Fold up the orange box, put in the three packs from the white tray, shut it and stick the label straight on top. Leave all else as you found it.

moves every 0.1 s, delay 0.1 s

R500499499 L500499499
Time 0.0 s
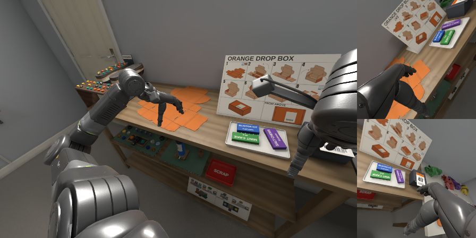C537 R558569299500600500578500562096t515488623i521606624m504606625r487607622l472604602e592520224 L479589369500600500422500438096t515512623i521394624m504394625r487393622l472396602e400578321 E552532

R500496498 L500496499
R499490498e497493499 L500490498e503501501
R499481498501500499500e495485497 L500481498501500499500e505496502
R499474498e493479496 L499474498e506491502
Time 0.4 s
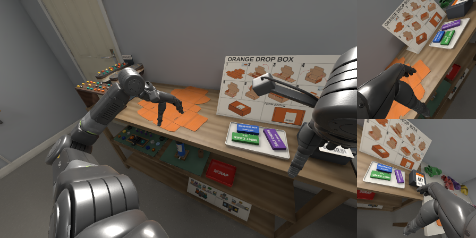C537 R558569299500600500578500562096t515488623i521606624m504606625r487607622l472604602e593521224 L479588369500600500422500438096t515512623i521394624m504394625r487393622l472396602e401579322 E552533

R499472498e493477496 L499472498e505485503
R500473498e493477496 L500473498e504482503
R501477499e494478497 L500477499e502481501
R501480499e495479497 L500479499e501481500
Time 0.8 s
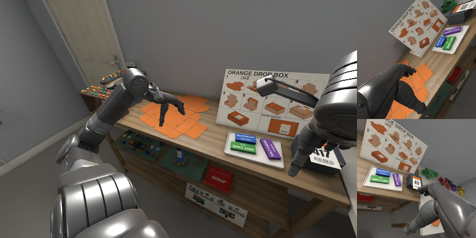C535 R563568302501600501578499562096t515488623i521606624m504606625r487607622l472604602e595522226 L484587373501600501421502438096t515512623i521394624m504394625r487393622l472396602e408584327 E552532

R501479499e495478497 L501478499e501480500
R500479499e495479498 L501478499e501480500
R501477499e495478498 L500476500e502479500
R501477499e495477498 L500476500e502479500
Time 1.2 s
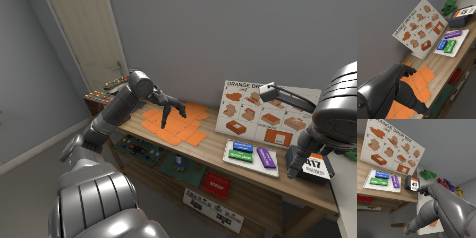C534 R567570305501600500578499562096t515488623i521606624m504606625r487607622l472604602e597523227 L488589376501600501421501438096t515512623i521394624m504394625r487393622l472396602e413586330 E552532

R501477499e495477498 L501476499e502479500
R501478500e495477499 L501477499e503480501
R501479500500500501500e496479499 L501479499500500501500e504483500
R501485499e497482500 L501484499e504486498
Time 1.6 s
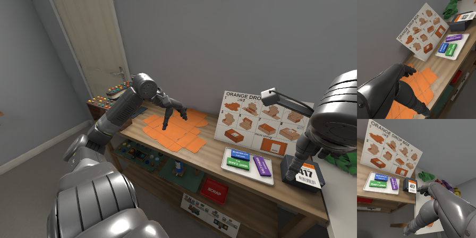C533 R571571308501600500578499562096t515488623i521606624m504606625r487607622l472604602e599524228 L492590379501600501421501438096t515512623i521394624m504394625r487393622l472396602e417587333 E552532

R501491499e499488501 L501490499e504494498
L501497500e503500499
R501500499
hold
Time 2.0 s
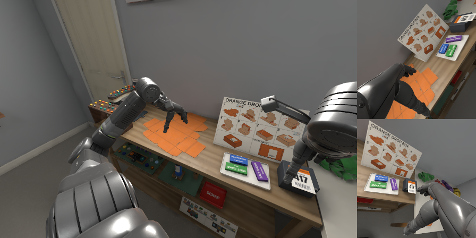C532 R572574309500600500578500562096t515488623i521606624m504606625r487607622l472604602e600525229 L493593380500600500421500438096t515512623i521394624m504394625r487393622l472396602e420590334 E552532

hold
hold
hold
B501504502
B502510505
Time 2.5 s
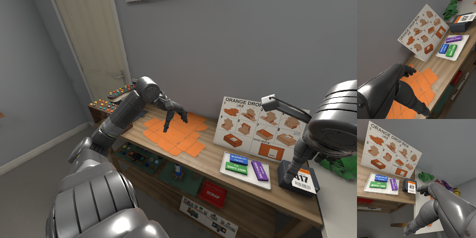C532 R572573309500600500578500562096t515488623i521606624m504606625r487607622l472604602e600525229 L493593380500600501421500438096t515512623i521394624m504394625r487393622l472396602e420590334 E552532

B502517508
B503524511
B504530515
B506537518
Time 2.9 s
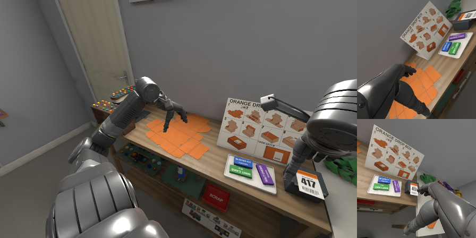C532 R572574310500600500578500562096t515488623i521606624m504606625r487607622l472604602e599525230 L493593381500600501421500438096t515512623i521394624m504394625r487393622l472396602e419590335 E552532

B506542520
B507547522
B507550525
R500499499 B507554527
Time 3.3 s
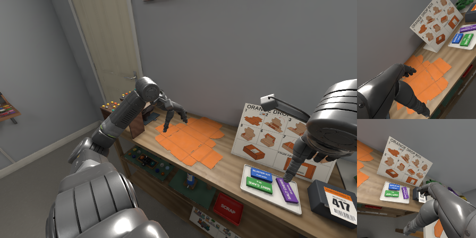C532 R572574310500600500578500562096t515488623i521606624m504606625r487607622l472604602e599525229 L493593380500600501421500438096t515512623i521394624m504394625r487393622l472396602e419590334 E552532

B507558528
B508561528
L500498498 B509563530
B508562530
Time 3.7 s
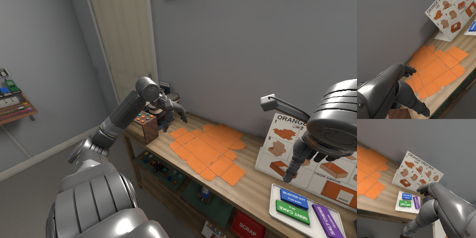C532 R572573310500600500578500562096t515488623i521606624m504606625r487607622l472604602e599525230 L493593380500600501421501438096t515512623i521394624m504394625r487393622l472396602e419590335 E552532

B508564531
B508562530
B508561530
B508559529
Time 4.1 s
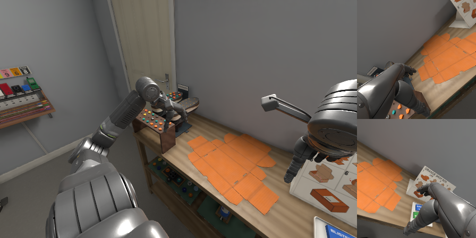C532 R572574309500600500578500562096t515488623i521606624m504606625r487607622l472604602e600525229 L493593380500600501421500438096t515512623i521394624m504394625r487393622l472396602e420590334 E552532

B508556527
B507551525
B507548523
R501499497500500500500 B506543520
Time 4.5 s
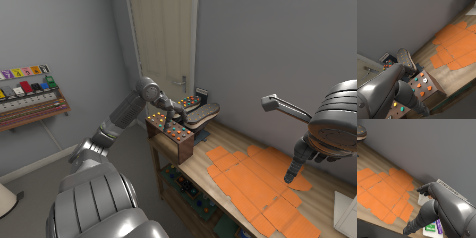C532 R572574309500600500578500562096t515488623i521606624m504606625r487607622l472604602e600525228 L493593380500600501421500438096t515512623i521394624m504394625r487393622l472396602e420590333 E552532

B505537518
R501499498 B504532515
B504525512
B503519509
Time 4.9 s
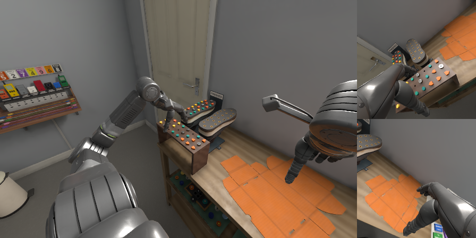C533 R573574309500600500578500562096t515488623i521606624m504606625r487607622l472604602e600525228 L494593379500600500421500438096t515512623i521394624m504394625r487393622l472396602e420589333 E552532

B502511506
B501505503
hold
hold
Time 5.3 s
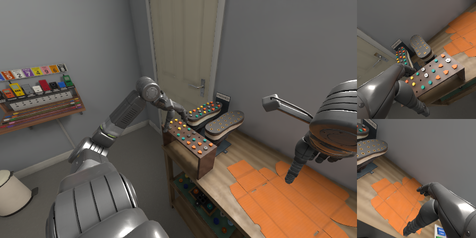C533 R573573309500600500578500562096t515488623i521606624m504606625r487607622l472604602e601525228 L494593379500600501421501438096t515512623i521394624m504394625r487393622l472396602e420589333 E552532

hold
hold
hold
hold
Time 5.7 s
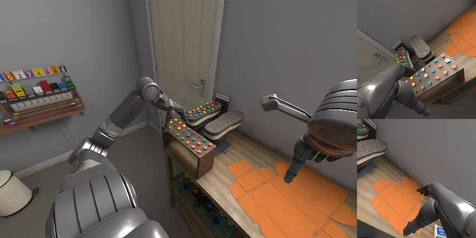C532 R572573310500600500578500562096t515488623i521606624m504606625r487607622l472604602e600525229 L493592380500600501421501438096t515512623i521394624m504394625r487393622l472396602e420590334 E552532

hold
hold
E492501
E470505
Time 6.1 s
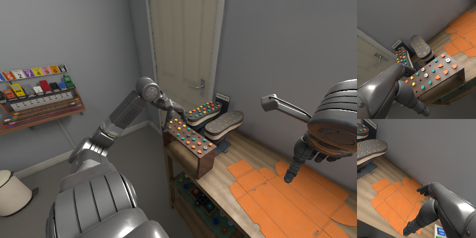C532 R572573309500600500578500562096t515488623i521606624m504606625r487607622l472604602e600525229 L493593380500600501421501438096t515512623i521394624m504394625r487393622l472396602e420590334 E552532

E437511
E403518
E377523
E364525
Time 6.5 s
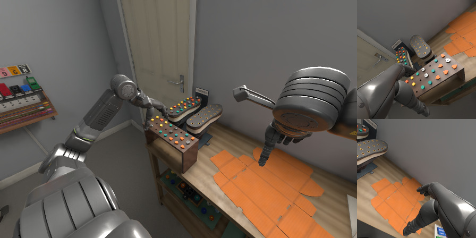C535 R555573323500600500565500576096t515488623i521606624m504606625r487607622l472604602e598524249 L464592376500600501435501424096t515512623i521394624m504394625r487393622l472396602e401589317 E541534

E367524
E384521
E417515
hold
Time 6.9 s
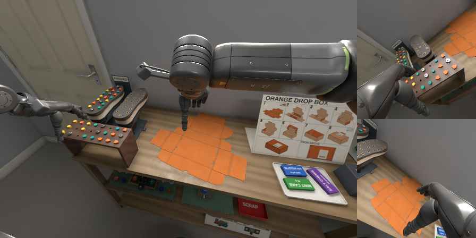C541 R500571339500600500516500599096t515488623i521606624m504606625r487607622l472604602e574522298 L394590338500600501483501401096t515512623i521394624m504394625r487393622l472396602e370587255 E510540

hold
hold
hold
hold
